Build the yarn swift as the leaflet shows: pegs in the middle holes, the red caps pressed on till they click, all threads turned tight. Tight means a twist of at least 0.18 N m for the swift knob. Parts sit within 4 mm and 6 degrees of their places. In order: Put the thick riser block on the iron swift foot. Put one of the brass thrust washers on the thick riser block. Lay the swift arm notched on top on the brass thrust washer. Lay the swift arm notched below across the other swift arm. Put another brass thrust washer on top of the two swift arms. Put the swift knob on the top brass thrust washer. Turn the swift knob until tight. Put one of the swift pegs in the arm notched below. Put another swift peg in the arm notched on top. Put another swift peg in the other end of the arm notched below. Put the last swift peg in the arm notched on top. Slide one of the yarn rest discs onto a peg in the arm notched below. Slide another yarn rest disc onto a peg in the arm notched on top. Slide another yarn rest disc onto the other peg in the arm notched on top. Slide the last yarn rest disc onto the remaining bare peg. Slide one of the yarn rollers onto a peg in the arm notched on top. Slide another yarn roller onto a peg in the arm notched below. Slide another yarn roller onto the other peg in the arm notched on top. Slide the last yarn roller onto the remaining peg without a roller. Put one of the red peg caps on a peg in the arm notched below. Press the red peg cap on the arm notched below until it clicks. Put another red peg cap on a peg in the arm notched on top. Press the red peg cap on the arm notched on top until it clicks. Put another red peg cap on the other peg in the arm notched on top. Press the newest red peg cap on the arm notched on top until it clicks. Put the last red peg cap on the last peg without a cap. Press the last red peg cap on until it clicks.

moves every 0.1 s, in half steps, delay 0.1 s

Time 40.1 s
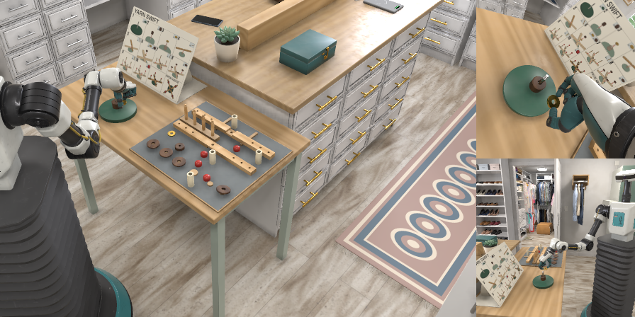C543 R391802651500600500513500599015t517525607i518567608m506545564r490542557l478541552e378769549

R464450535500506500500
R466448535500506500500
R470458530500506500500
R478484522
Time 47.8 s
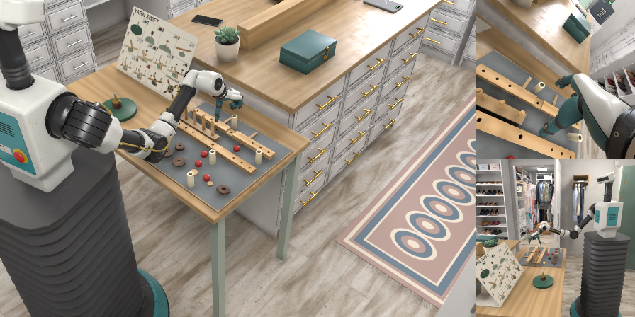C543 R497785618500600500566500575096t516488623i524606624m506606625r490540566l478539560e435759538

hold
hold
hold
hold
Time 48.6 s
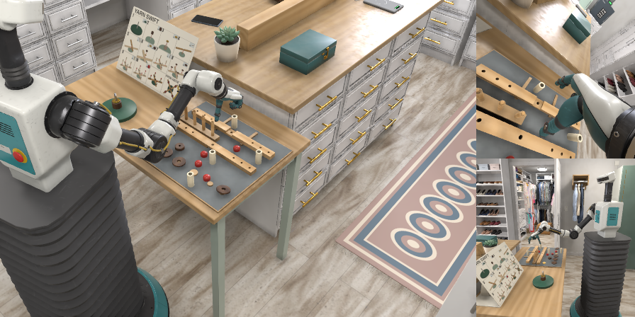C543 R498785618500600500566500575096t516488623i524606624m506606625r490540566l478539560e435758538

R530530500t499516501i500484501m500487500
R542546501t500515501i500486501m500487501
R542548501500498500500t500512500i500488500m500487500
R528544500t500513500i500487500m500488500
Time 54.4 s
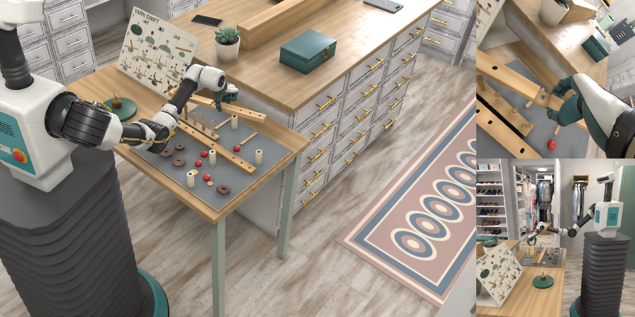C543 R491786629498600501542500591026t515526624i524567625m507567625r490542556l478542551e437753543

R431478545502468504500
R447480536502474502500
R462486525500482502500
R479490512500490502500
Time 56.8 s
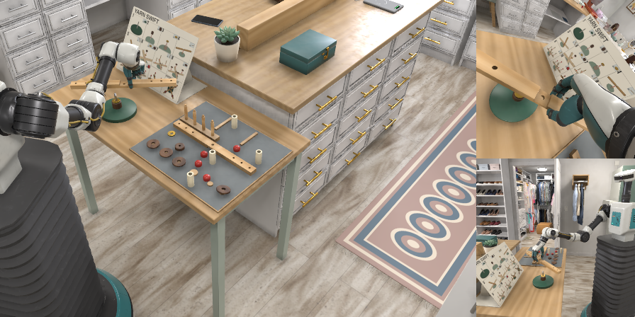C543 R400782659495600499493500600026t515526624i524567625m507567625r490542556l478542551e380748561

hold
hold
hold
R500496498
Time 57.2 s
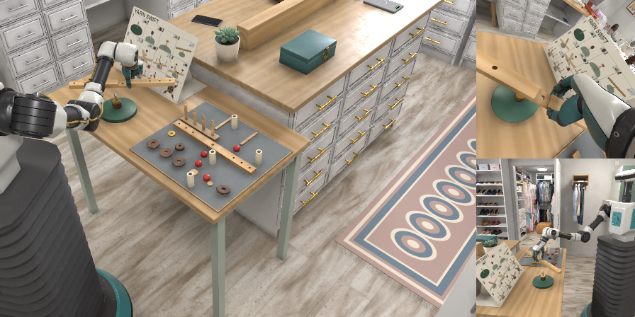C543 R399782658495600499493500600026t515526624i524567625m507567625r490542556l478542551e380748561

hold
R488500501
R474508506
R461514511
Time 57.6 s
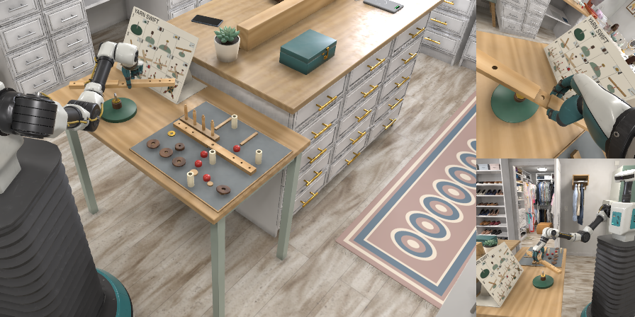C543 R398783659495600499493500600026t515526624i524567625m507567625r490542556l478542551e380748561

R453518516
R453522516
R463522513
R476520506t503529489i497484495m499486495r500501500
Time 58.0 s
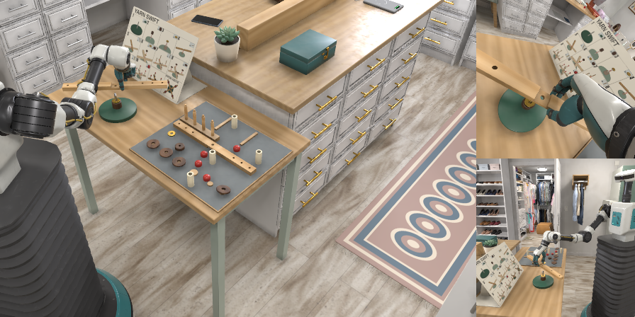C543 R389788662495600499493500600026t515526624i524567625m507567625r490542556l478542551e375747562

R490518501
R496514498
hold
hold
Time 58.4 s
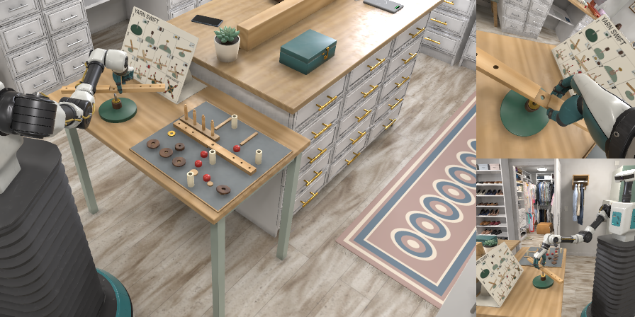C543 R387792663495600499493500600026t515526624i523568625m507567625r490543556l478542551e373746562

hold
hold
hold
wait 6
R500508496502498502500
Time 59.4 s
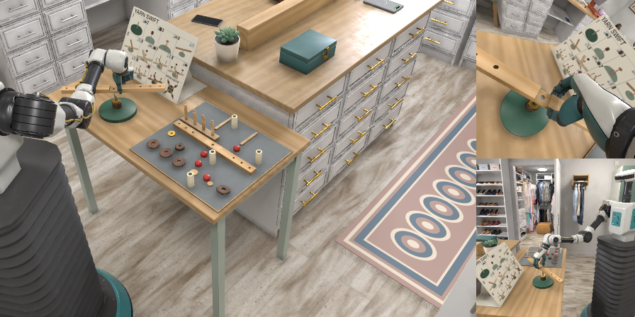C543 R387792663495600499493500600026t515526624i523568625m507567625r490543556l478542551e373746562

R500520496
R500526496500498502500
R498522498
R498522498
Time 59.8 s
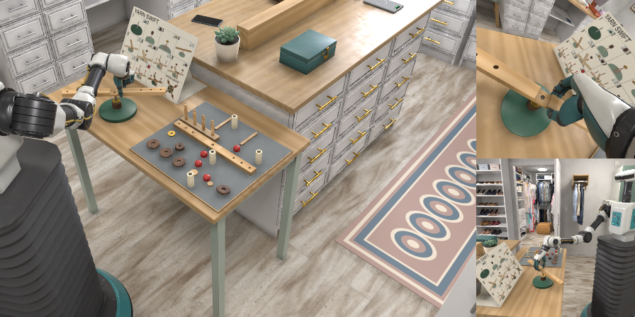C543 R387796662494600500492500600026t515526624i523568625m507567625r490543556l478542551e374747561

R498524498
R498526498
R498524498
R498514498
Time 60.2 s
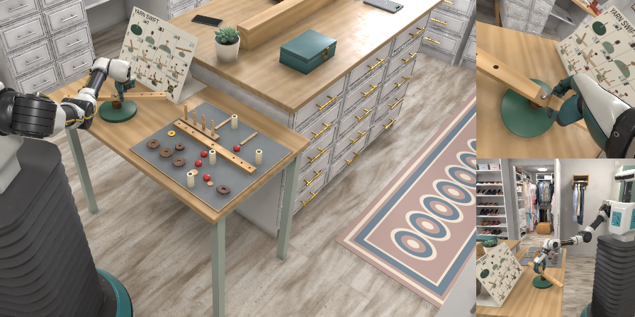C543 R387802662494600500492500600026t515527624i523568625m507567625r490543556l478542551e375747562

R498502498
hold
hold
hold
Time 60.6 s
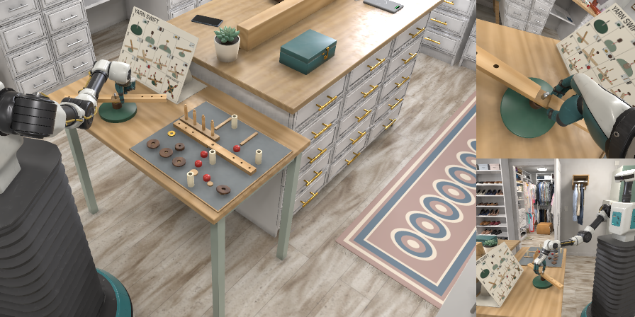C543 R387804662494600500492499600026t515527624i523568625m507568625r490543556l478542551e375746562

hold
R496498496
hold
hold
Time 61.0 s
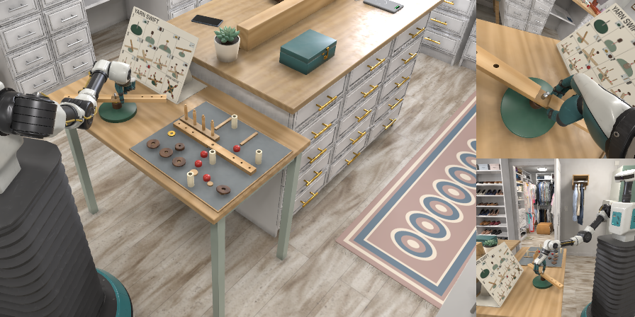C543 R387804662494600500492499600026t515527624i523568625m507568625r490543556l478542551e375747562

hold
Rt501515496i500492498m500493498
R496496498t501500500i500499500m500499500
Rt500498500i500502500m500502500
R496494496t500496500i499504500m500504500
Rt500493500i500508500m500508500r500499502l500499501
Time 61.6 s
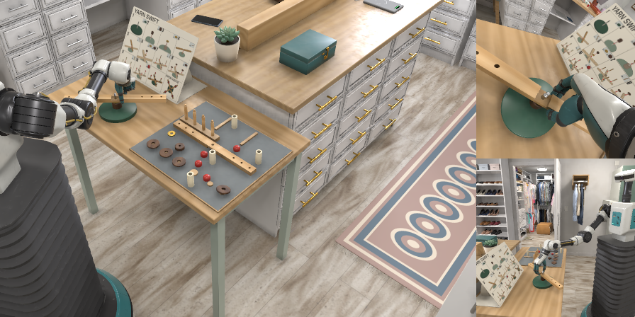C543 R387804662494600500492500600030t516524624i523569626m507569625r490543556l478542551e375747562

Ri500508500m500507500r500500504l501497503
Rt500496500i501503500m500503500r500499504l500499504
R500496500r500497504l500499503
Rr500498504l501499505
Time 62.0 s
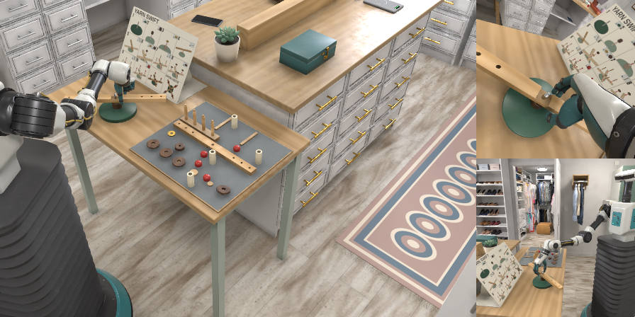C543 R387804662493600500492500600043t515518624i523577626m507576625r490542560l478540554e375747561

Rr500498504
R498482498t500499500i500501500m500501500r500500502l501500504
R498460498r500500502l500500502
R504434494
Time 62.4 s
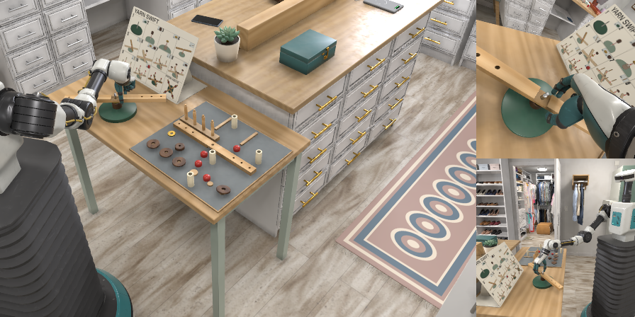C543 R387802662494600500492500600043t515518624i524576626m507576625r490540564l479539559e375747562

R515416487500504498500r500500502
R538428471500510498500
R565462455500514500500
R584490444498518500500
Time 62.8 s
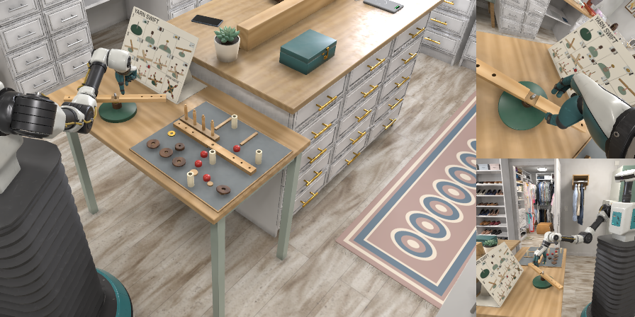C543 R393788658494600501496499600044t515517624i524577626m507576625r490540566l478539560e375749560

R590500439498520498500
R590500439498522498500
R590502439498522498500
R588500441500520498500
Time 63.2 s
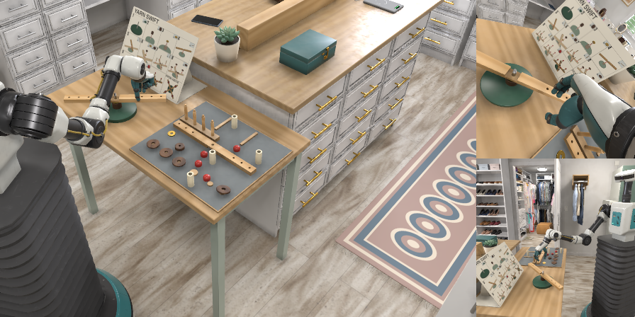C543 R412788647495600501511500599044t515517624i524577626m507576625r490540566l478539560e384758551

R588500441500520498500
R588500439498520498500
R590500439498522498500
R590500439500522498500
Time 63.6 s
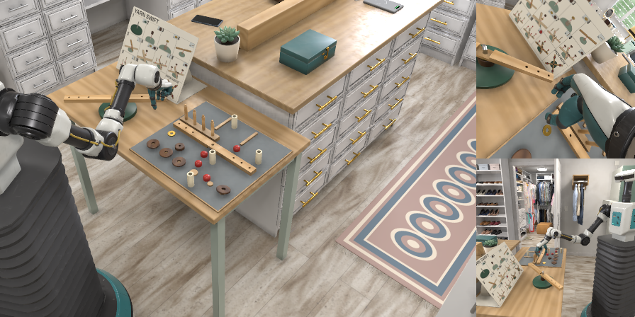C543 R431789635496600501525500597044t515517624i524577626m507576625r490540566l478539560e395762542

R588500441500520498500
R590500441500520498500
R588500441500520498500
R588500439498522498500
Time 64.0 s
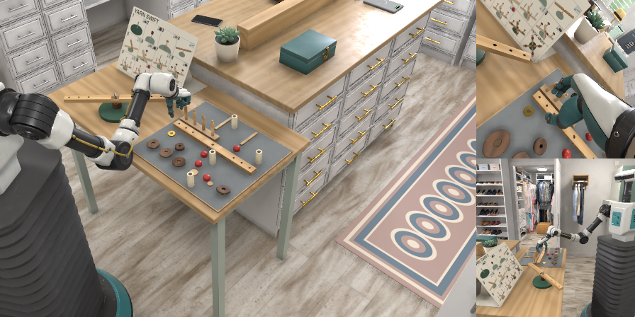C543 R450790623497600501540500592044t515517624i524577626m507576625r490540566l478539560e408764532

R588500439498522498500
R588500441500520498500
R588500441500520498500
R588500439500520498500
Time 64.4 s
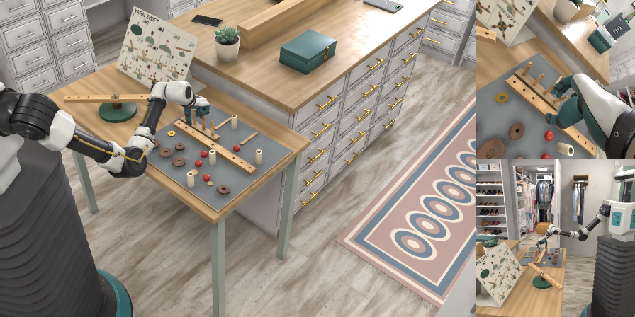C543 R469791611499600501553500585044t515517624i524577626m507576625r490540566l478539560e420761521

R588500441500522498500
R578512448500520498500
R561534459498514498500
R538546473498508498500
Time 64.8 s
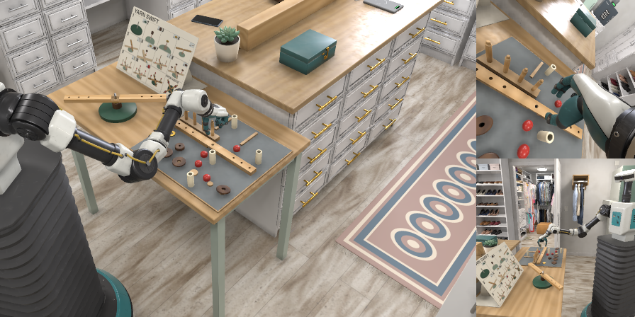C543 R487793600499600501564500576044t515517624i524577626m507576625r490540566l478539560e430756512

R515542487500504498500
R502528496
R496512498
hold
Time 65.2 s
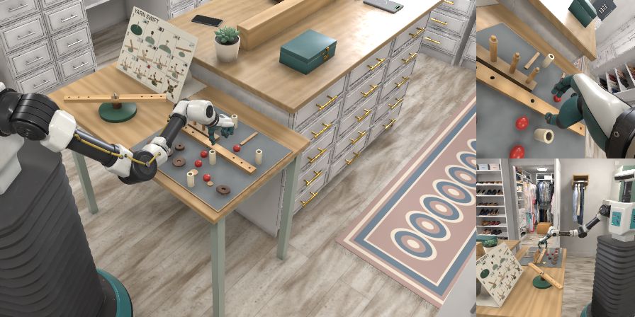C543 R490801597500600500566500575044t515517624i524577626m507576625r490540566l478539560e430757511

hold
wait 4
R498494500
hold
hold
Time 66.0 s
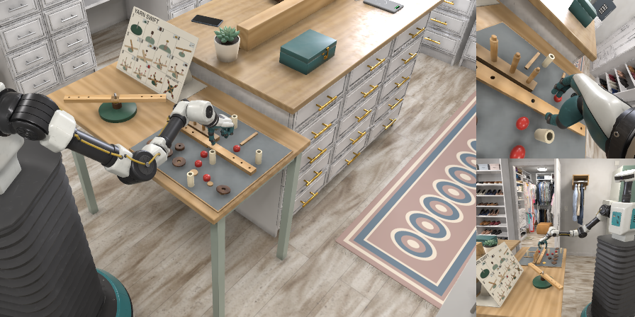C543 R490801597500600500566500575044t515517624i524577626m507576625r490540566l478539560e430757512

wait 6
R498518500
R498540498
R496556498
R498554500
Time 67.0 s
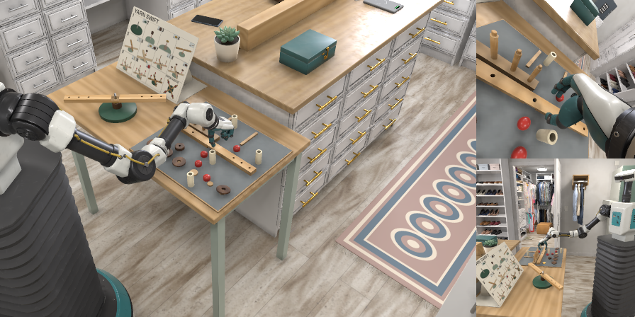C543 R490806597500600500566500575044t515517624i524577626m507576625r490540566l478539560e428758513

R496542500
R498528498
R498514498
hold
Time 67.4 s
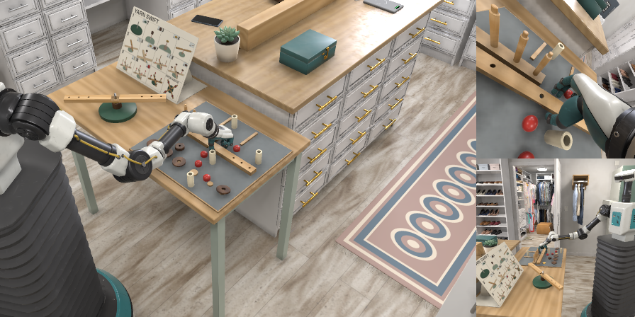C543 R490815598500600500566500575044t515517624i524577626m507576625r490540566l478539560e425760515

hold
hold
Rt500505500i500495500m500495500
hold
Ri500495500m500495500
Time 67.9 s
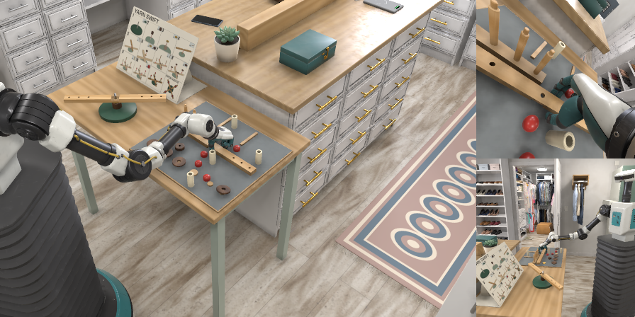C543 R490816598500600500566500575040t515519624i524574626m507574625r490540566l478539560e425760516

Rt500504500i500494500m500495500
Ri500494500m500495500
R498496498t500503500i500494500m500495500
Rt499504500i500499500m500499500
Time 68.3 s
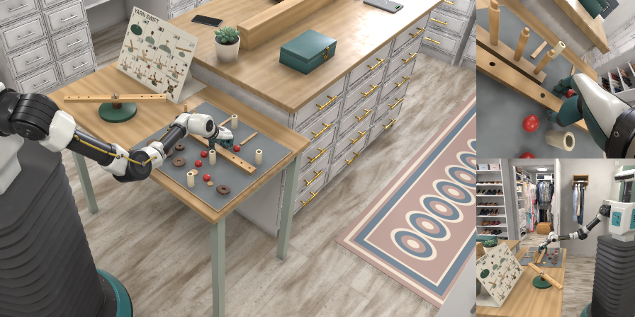C543 R490816598500600500566500575030t516523624i524568626m507568625r490540566l478539560e425760516

Rt500510498i499495498m499496498r500501499l500500499
Rt502522494i498489497m499490496r500500497l501500497
Rt503530489i498484495m499485494
Rr500500497l501501497
Rt503530489i498483495m500485494r500500497l501501497
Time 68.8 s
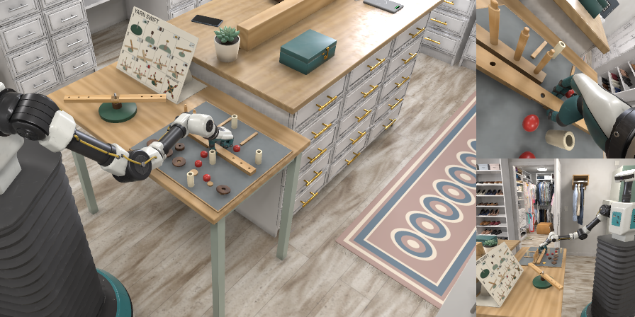C543 R490816597500600500566500575026t515525624i524567625m506567625r490540564l479539557e425760516

Rt503529490r500500497
Rr500500497l500500498
Rr500501497l500500498
R496492498
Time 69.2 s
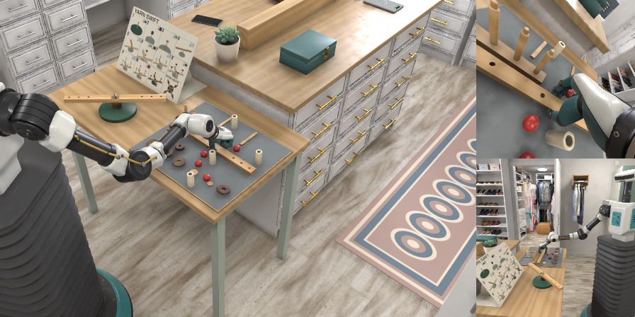C543 R490816598500600500566500575026t515525624i524566625m507566625r490540560l479540554e425760516

R498472498i498484495r500501498l500501498
R498448498
R498422500500500500500
R494408502t503530489r500501498l500501499
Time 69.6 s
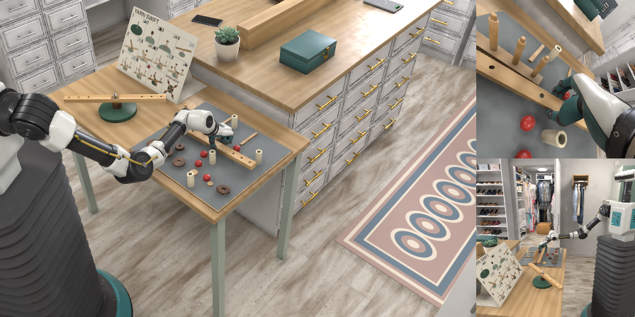C543 R490810597500600500567500575026t515525624i524566626m507566625r490541558l479541552e426759514

R484396507500506502500
R467400515502512502500
R442422530502520502500r499502499
R419450544502526502500
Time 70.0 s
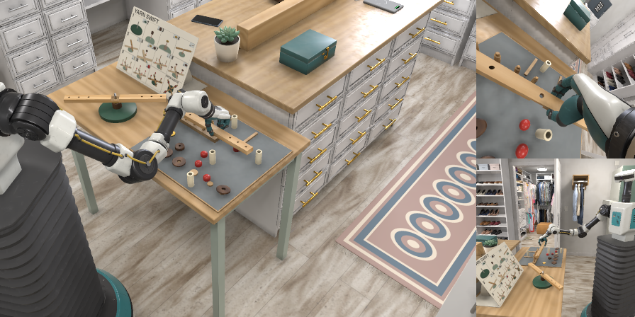C543 R486791599500600501571500571026t515525624i524566626m507566625r490542556l478542551e430756512

R406476553502532502500
R400492554502534502500
R398500554502534502500
R402500553502534502500
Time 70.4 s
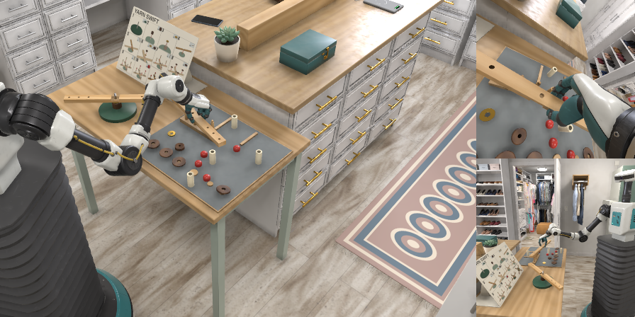C543 R467787610499600502585500553026t515525624i524566626m507566625r490543556l478542551e416763524

R404498551502534502500
R409498549502532502500
R427496538502524500500
R446496526502518500500
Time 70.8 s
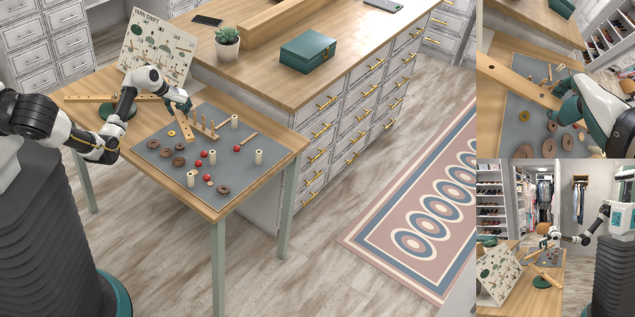C543 R448788621498600504595500532026t515525624i524566626m507566625r490543556l478542551e396764539

R473496512
hold
hold
hold
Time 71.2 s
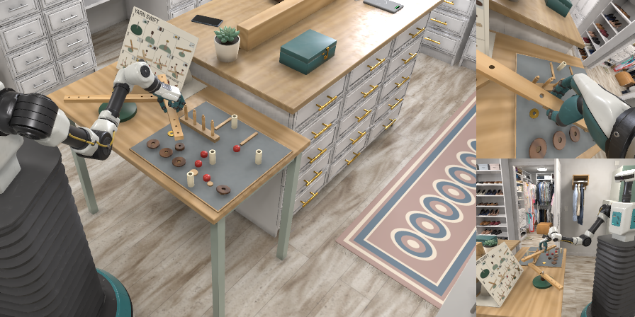C543 R443788623499600505596500527026t515525624i524566626m507566625r490543556l478542551e390763543

hold
R496496498 B500501500
B502507500
B504519500
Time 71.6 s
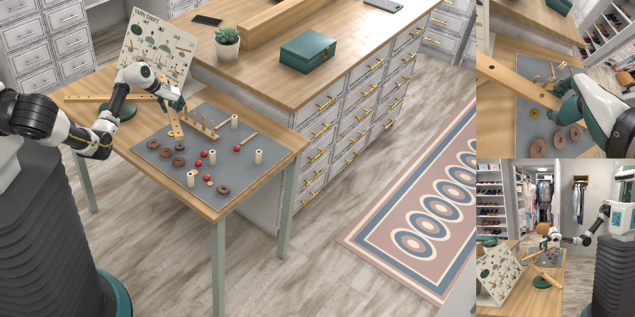C543 R443788623499600505596500527026t515525624i524566626m507566625r490543556l478542551e390763543

B507533500
B510545500
B513554500
B514559499
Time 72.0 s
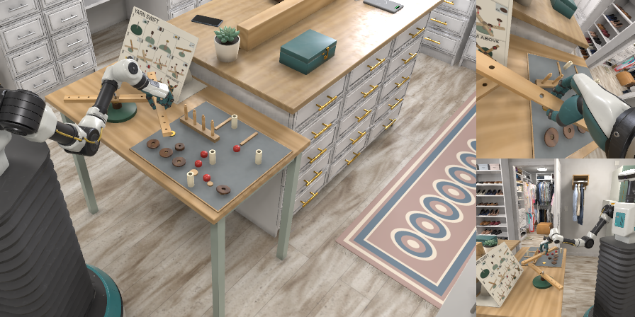C543 R429788630499600505596500527026t515525624i524566626m507566625r490543556l478542551e377763549

B514559499
B513556500
B511551500
B509541500
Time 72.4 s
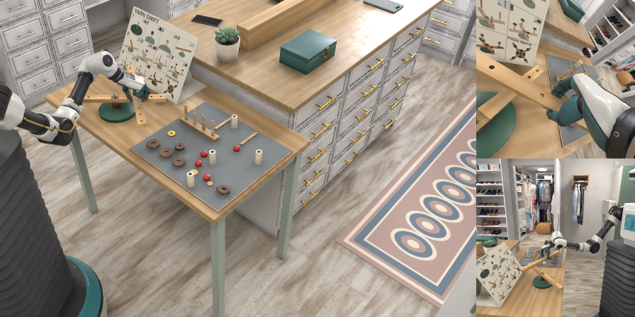C543 R405788641499600505596500527026t515525624i524566626m507566625r490543556l478542551e355763559

B507528500
B504515500
hold
hold
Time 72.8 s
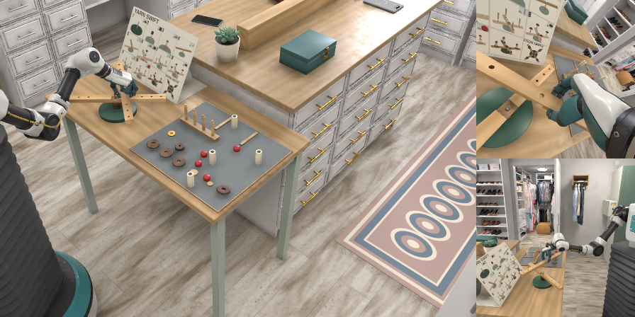C543 R395787645499600505596499527026t515525624i524566626m507566625r490543556l478542551e343763564

hold
hold
R490494503500500500500
hold
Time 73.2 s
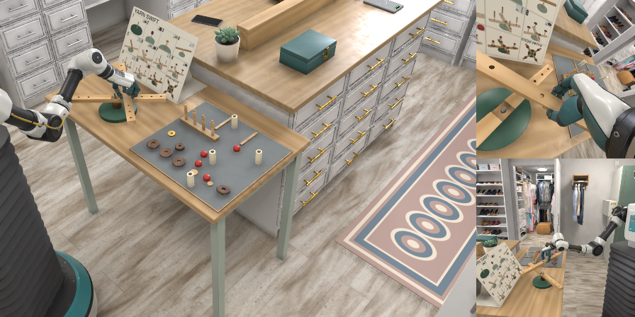C543 R397788644499600505596500527026t515525624i524566626m507566625r490543556l478542551e343763565

hold
hold
R496494498
R479492508502506500500
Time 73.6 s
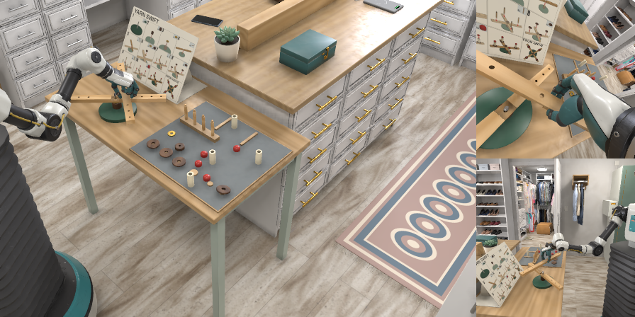C543 R396788645499600505596500527026t515525624i524566626m507566625r490543556l478542551e343763565

R459488519502514500500
R442486528502520500500
R438484533502522500500
R446494526502520500500
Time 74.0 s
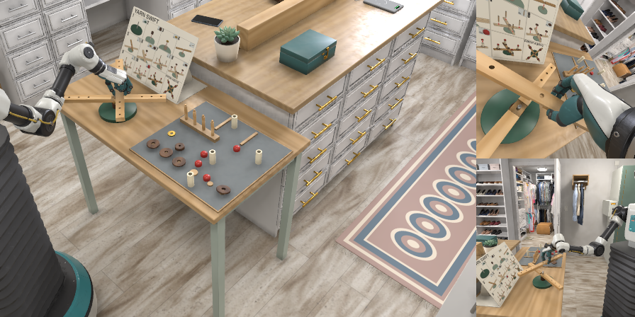C543 R388786649499600506599500516026t515525624i524566626m507566625r490543556l478542551e337761569

R461504519502516500500t504530489m498486495
R477514508
R492516503
R496512498
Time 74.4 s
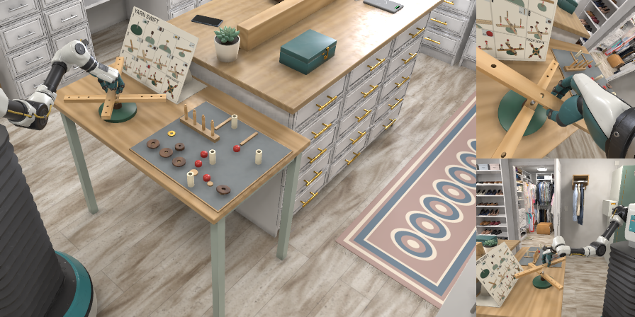C543 R381788653500600507600500507026t516525624i524566626m505566625r490543556l478542551e331758573

hold
hold
R498494498
hold
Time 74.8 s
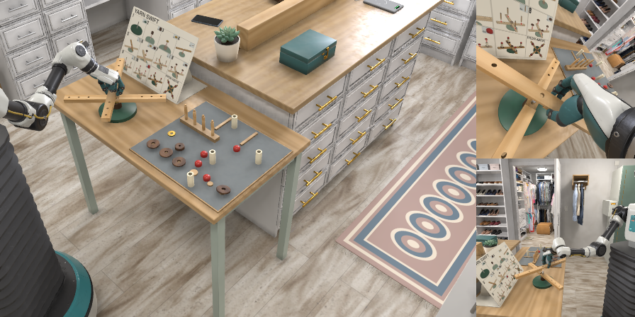C543 R381790653500600507600500507026t516525624i524566626m505566625r490543556l478542551e331758573

hold
hold
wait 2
Rt502530489m500487495
hold
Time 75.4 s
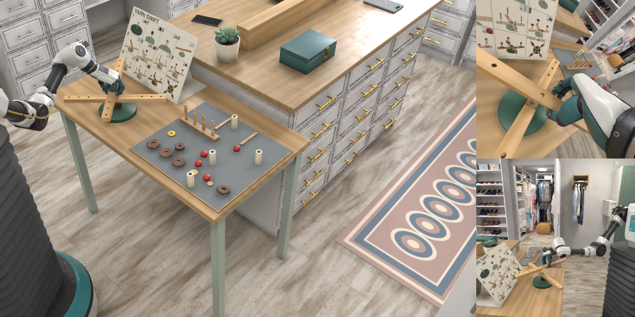C543 R381790653500600507600500507026t516525624i524566626m505566625r490543556l478542551e331758573

hold
R496512500
R496528502
R496532500
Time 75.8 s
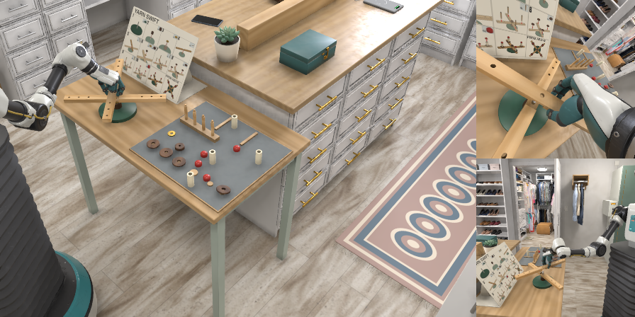C543 R381792653500600507600500507026t515525624i524566626m506566625r490543556l478542551e331758573

R496522498
R498518498
R498518498
R498520498
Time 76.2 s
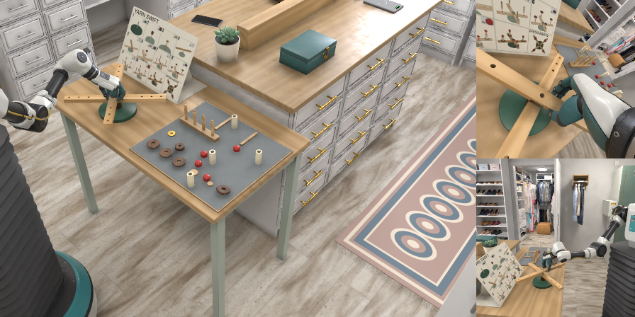C543 R381798653500600507600500507026t515525624i524566626m506566625r490543556l478542551e331759572

R498520498
R498520498
R498520498
hold
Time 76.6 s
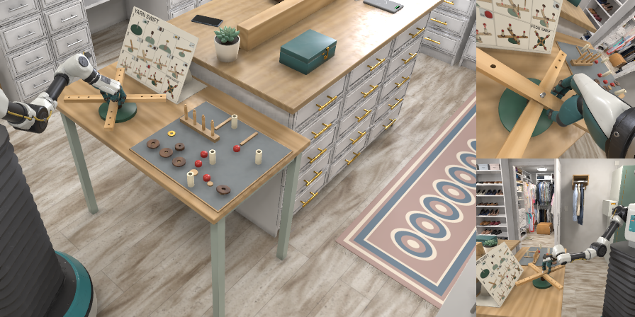C543 R381803653500600507600500507026t515525624i524566626m506566625r490543556l478542551e331760571

R498500498
hold
hold
R498496498500498500500t501516496i499491498m500493498
